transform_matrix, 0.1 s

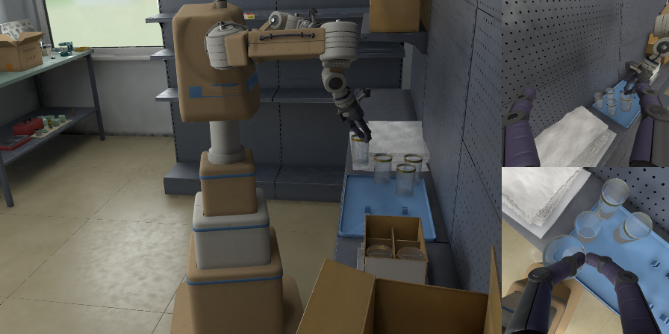R 435 -141 171, 45 18 -87, 38 -93 0, 0, tips 0 -7 146, 0 6 146. L 420 206 425, 54 -83 -13, -84 -53 -11, 126, tips 0 75 146, 0 -74 147. Base. Camera 30 -1646 723, 3 92 -38, 100 -5 -5
right matrix: 0.807 0.380 0.452 0.435 0.333 -0.925 0.183 -0.141 0.488 0.003 -0.873 0.171; gripper: 0.000; thumb: 0.000 -0.007 0.146; index: 0.000 0.006 0.146
left matrix: -0.017 -0.842 0.539 0.420 -0.168 -0.529 -0.832 0.206 0.986 -0.105 -0.132 0.425; gripper: 0.126; thumb: 0.000 0.075 0.146; index: 0.000 -0.074 0.147
base: 0.000 0.000 0.000

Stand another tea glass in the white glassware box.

right matrix: 0.825 0.339 0.453 0.431 0.295 -0.941 0.166 -0.166 0.482 -0.003 -0.876 0.212; thumb: 0.000 0.015 0.133; index: 0.000 -0.026 0.125
left matrix: -0.017 -0.842 0.540 0.420 -0.169 -0.530 -0.831 0.206 0.985 -0.106 -0.133 0.425
